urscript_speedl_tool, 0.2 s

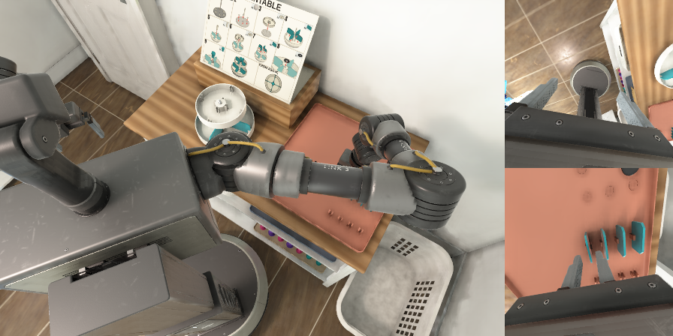R 270 919 416, 0 100 0, 82 0 -57, 26. L -531 691 454, 0 100 0, 94 0 35, 110. Base. Camera 1003, -5 89 45, 100 6 0

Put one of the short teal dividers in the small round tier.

speedl(in_tool([0.000, 0.008, 0.036, 0.00, 0.00, 0.02]), a=5) # right
rq_move(195) # right
speedl(in_tool([0.000, 0.000, 0.000, 0.00, 0.00, 0.00]), a=5) # left
rq_move(0) # left
set_base([0.000, 0.000, 0.00])
